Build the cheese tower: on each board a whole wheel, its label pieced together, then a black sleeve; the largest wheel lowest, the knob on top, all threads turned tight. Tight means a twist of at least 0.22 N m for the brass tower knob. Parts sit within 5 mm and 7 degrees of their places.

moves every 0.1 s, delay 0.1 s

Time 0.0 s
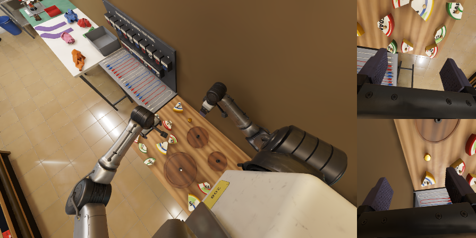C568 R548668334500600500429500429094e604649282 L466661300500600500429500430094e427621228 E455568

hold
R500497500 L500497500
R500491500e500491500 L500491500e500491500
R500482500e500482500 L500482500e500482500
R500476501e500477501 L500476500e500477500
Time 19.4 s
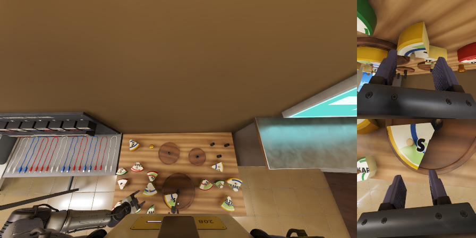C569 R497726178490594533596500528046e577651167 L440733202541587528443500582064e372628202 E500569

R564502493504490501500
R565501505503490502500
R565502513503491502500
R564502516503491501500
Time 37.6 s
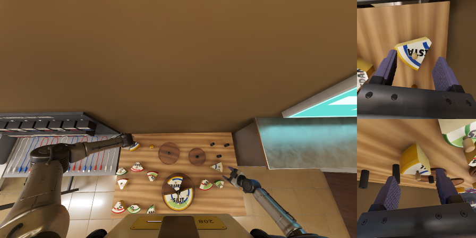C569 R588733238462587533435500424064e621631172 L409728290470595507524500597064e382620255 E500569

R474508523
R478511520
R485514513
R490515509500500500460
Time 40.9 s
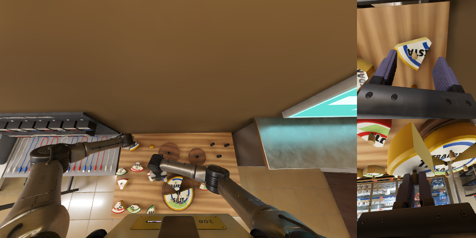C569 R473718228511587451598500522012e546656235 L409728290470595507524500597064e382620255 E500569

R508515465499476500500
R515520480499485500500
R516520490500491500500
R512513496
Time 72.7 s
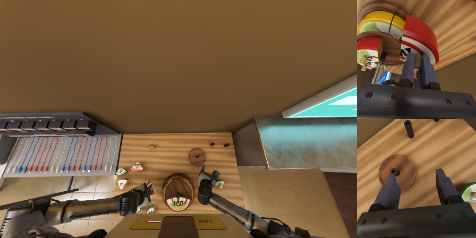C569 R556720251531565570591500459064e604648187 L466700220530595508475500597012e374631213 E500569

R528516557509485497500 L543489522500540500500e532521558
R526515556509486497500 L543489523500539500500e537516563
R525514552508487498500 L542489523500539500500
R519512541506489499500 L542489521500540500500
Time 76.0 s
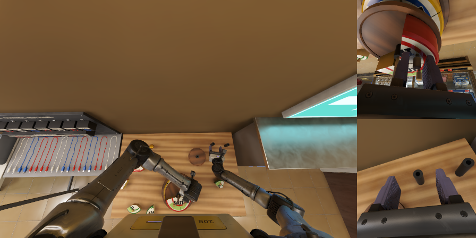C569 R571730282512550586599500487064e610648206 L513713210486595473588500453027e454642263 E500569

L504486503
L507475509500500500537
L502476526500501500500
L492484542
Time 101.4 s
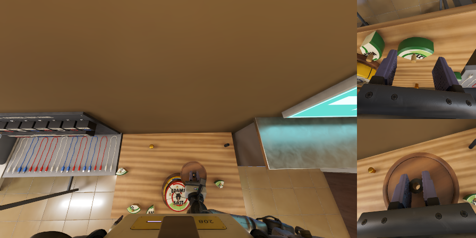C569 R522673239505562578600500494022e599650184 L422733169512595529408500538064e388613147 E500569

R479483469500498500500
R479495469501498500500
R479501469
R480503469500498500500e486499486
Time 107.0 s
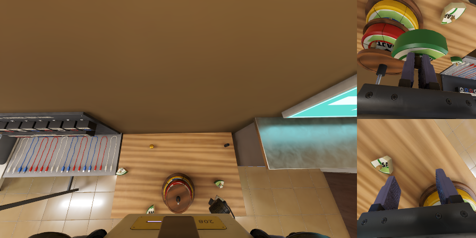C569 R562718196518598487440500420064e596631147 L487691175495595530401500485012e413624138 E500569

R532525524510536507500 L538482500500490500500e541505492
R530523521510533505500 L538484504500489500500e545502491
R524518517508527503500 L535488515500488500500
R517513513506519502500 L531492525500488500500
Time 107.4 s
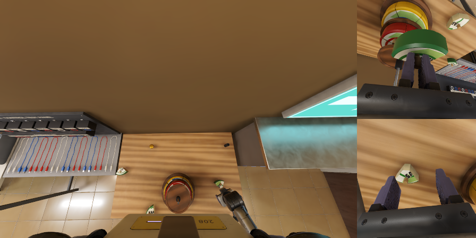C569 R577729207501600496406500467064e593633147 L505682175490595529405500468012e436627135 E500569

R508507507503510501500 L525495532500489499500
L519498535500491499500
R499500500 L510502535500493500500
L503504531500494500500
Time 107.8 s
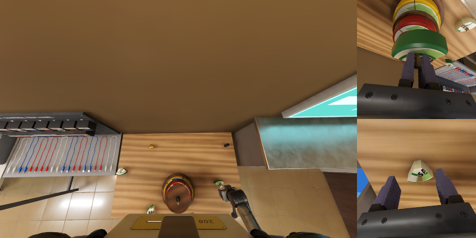C569 R580732210500600500402500480064e592634148 L514681187487595527411500455012e448630136 E500569

L495505523501496500500e505511510
L490506517
L491504509
hold
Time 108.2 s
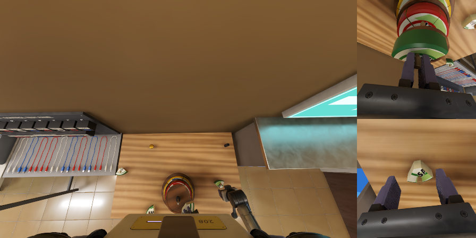C569 R580731210500600500402500480064e592634148 L513683198485595527414500450012e452634141 E500569

hold
hold
L496505504
L492509508
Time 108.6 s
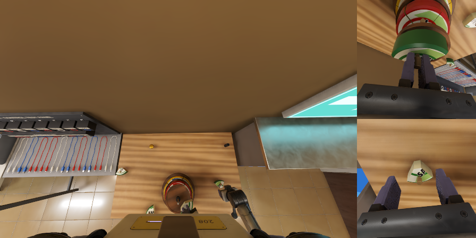C569 R580732210500600500402500480064e592634148 L512683199485595527414500450012e451634141 E500569

L492509508
L494508505
L497507502
L498507501500500500515
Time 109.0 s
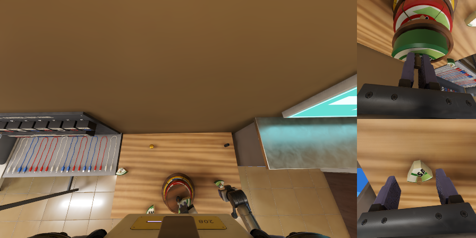C569 R580731210500600500402500480064e592634148 L509687202485595527414500450012e449636143 E500569

L500505500
hold
hold
L500500500
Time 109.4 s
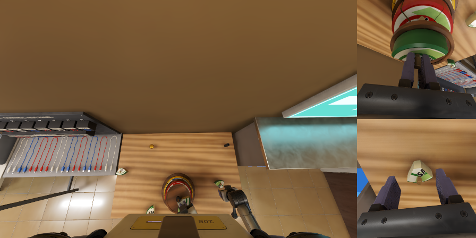C569 R580732210500600500402500480064e592634148 L509689202485595527414500450020e449636143 E500569

hold
L500498499
L503487496
L506476490500500500537
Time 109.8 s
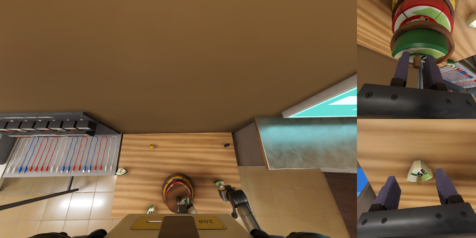C569 R580732210500600500402500480064e592634148 L509688201485595527414500450027e450636142 E500569

L503475476e496485485
L494482461e482481482
L478491455e463482484
L463499460e447490494
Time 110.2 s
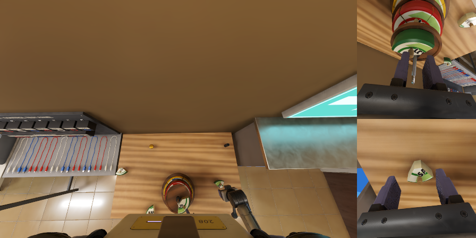C569 R580732210500600500402500480064e592634148 L509679192485595527414500450029e447630137 E500569

L450508483e441498506
L442517507e443500513
L442524522499499500500e448503519
L444529527e452504524
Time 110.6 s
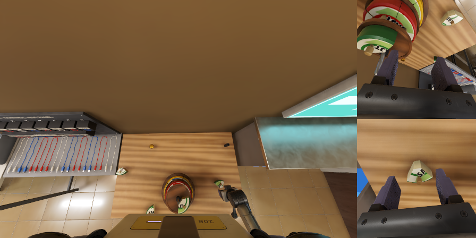C569 R580732210500600500402500480064e592634148 L487684185485595527414500450064e417628140 E500569

L447531529e455503527
L446532528e456501528
L447531528500499501500e458499529
L446531528e460496530
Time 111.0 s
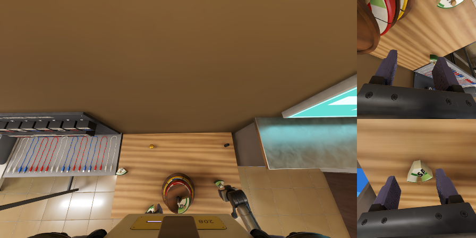C569 R580732210500600500402500480064e592634148 L463697197484595526414500449064e398629152 E500569

L447531528e463494529
L446531528e466493529
L447531528500499500500e473492523
L447531528e477493521
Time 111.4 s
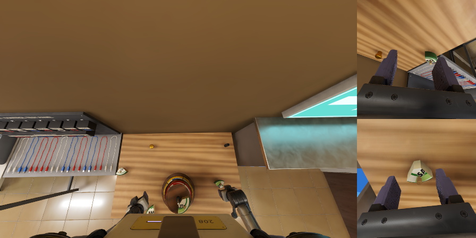C569 R580732210500600500402500480064e592634148 L443709207484595526414499448064e387627161 E500569

L446531528e479494524
L446530528e481495526
L447530527e485497525
L450529526500499500500e488500523
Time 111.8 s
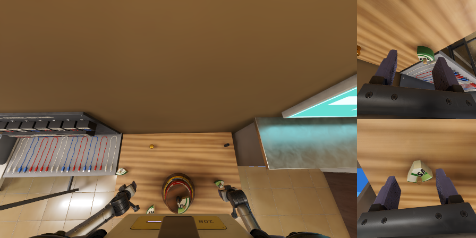C569 R580732210500600500402500480064e592634148 L417724221483595526415500448064e376624174 E500569

L459523522
L471516515
L485509507
hold
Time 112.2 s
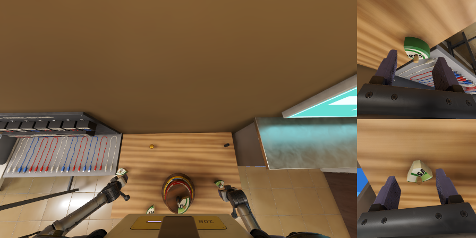C569 R580732210500600500402500480064e592634148 L402732229483595526415500447064e374625180 E500569

hold
hold
hold
hold
L493504511500500500467
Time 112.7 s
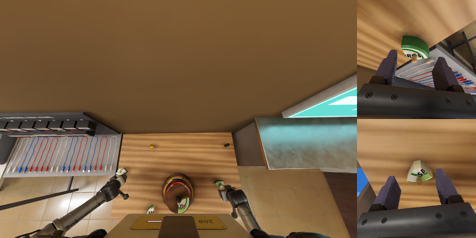C569 R580732210500600500402500480064e592634148 L401733229483595526415500447064e374625180 E500569

L485509522
L483513526
L487515520
L492517513
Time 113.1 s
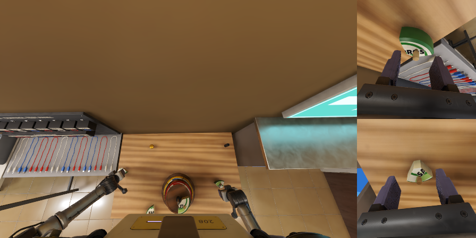C569 R580732210500600500402500480064e592634148 L396738238483595526415500447048e375627185 E500569

L495517508500500500460
L498511503500500500466
hold
hold
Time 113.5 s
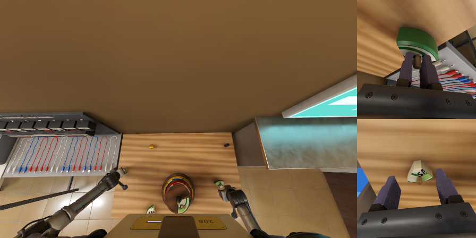C569 R580732210500600500402500480064e592634148 L394743241483595526415500447013e378632189 E500569

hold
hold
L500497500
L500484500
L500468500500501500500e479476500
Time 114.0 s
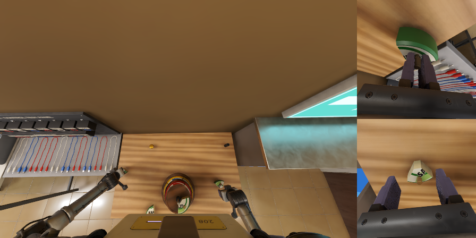C569 R580732210500600500402500480064e592634148 L394742241483595526415500447012e377632189 E500569

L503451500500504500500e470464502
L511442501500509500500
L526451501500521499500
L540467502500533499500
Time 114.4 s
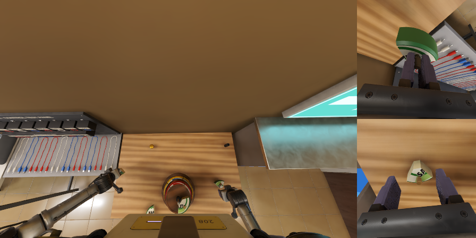C569 R580732210500600500402500480064e592634148 L399719241488595528408500461012e364615190 E500569

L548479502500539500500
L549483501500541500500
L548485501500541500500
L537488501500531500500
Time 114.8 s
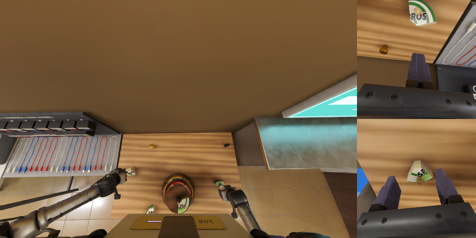C569 R580732210500600500402500480064e592634148 L417711241503595531401500512000e363614194 E500569

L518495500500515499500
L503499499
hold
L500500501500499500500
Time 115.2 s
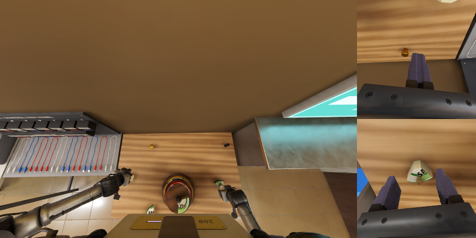C569 R580732210500600500402500480064e592634148 L424709241510595529405500532000e363614198 E500569

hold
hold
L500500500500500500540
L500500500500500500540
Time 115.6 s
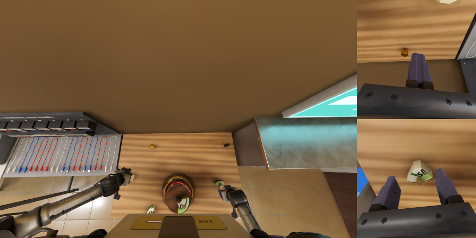C569 R580732210500600500402500480064e592634148 L424709241510595529405500532000e363614197 E500569

L500500500500500500540
L500500500500500500540
L500500500500500500540
L500500500500500500540
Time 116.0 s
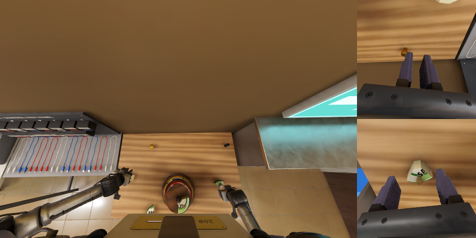C569 R580732210500600500402500480064e592634148 L424709241510595529405500532026e363614197 E500569

L500500500500500500540
L500500500500500500540
L500500500500500500533
hold
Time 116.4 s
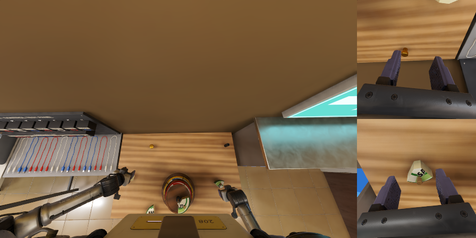C569 R580732210500600500402500480064e592634148 L424709241510595529405500532062e363614197 E500569

hold
hold
hold
hold
L490504494496501501488
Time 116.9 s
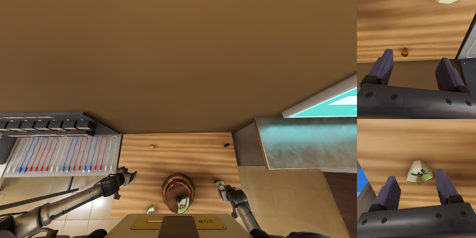C569 R580732210500600500402500480064e592634148 L424709241510595529405500532077e363614197 E500569

L479508487491503503500
L466513480486505506500
L458518474481506507500
L451520471479507509500
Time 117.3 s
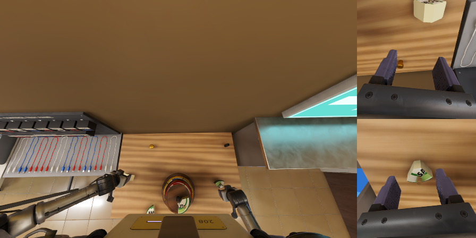C569 R580732210500600500402500480064e592634148 L411715233504599510407500538065e360609202 E500569

L447520469478507510500
L446520467477507511500
L447520468478507511500
L450519470480507511500
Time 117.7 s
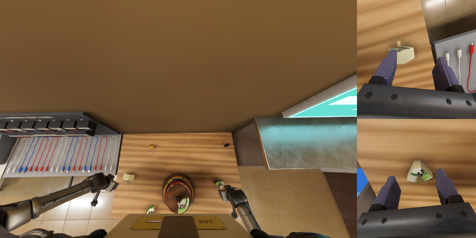C569 R580732210500600500402500480064e592634148 L388723220488597478412500548065e359609205 E500569

L455516473482506511500
L465512479485505509500
L475508486490503506500
L487505493495502503500
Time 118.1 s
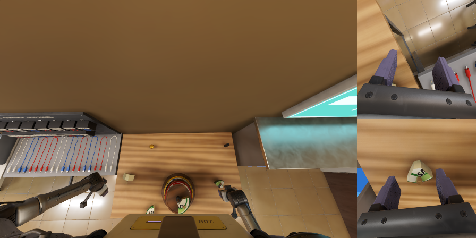C569 R580732210500600500402500480064e592634148 L373729211475588459416500554065e362613207 E500569

hold
hold
hold
L501486500
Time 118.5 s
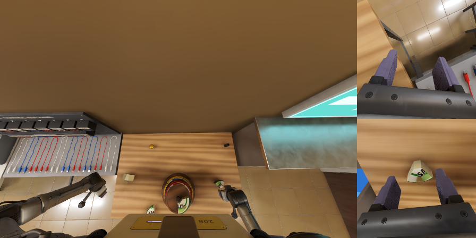C569 R580732210500600500402500480064e592634148 L371729210473587458416500554065e362614207 E500569

L503472500502499500469
L510463502507496497500
L521464503513494493500
L533473505521491489500
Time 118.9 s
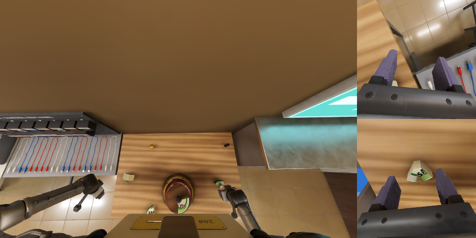C569 R580732210500600500402500480064e592634148 L375717211477590464414499551064e357604206 E500569

L541486507527488486500
L543508507528487486500
L539527507527488487500
L537539507527489489500
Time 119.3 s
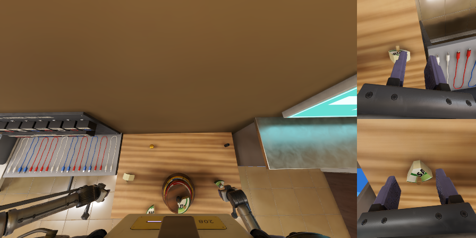C569 R580732210500600500402500480064e592634148 L391715214498600498407499536034e354596202 E500569

L533541506526489491500
L526535504521491494500
L518527502515493496500e530532459
L509521503509496498500e523523475
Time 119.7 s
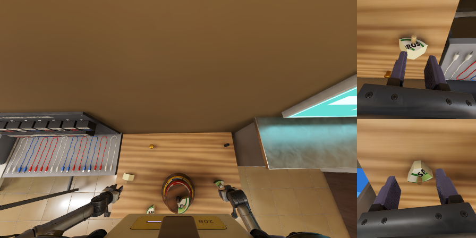C569 R580732209500600500402500480064e592634148 L404731216507595531403500522034e365613184 E500569

L504518503e516517489
L501516503e511514498
L500516503e510514501
L500516503e510514501
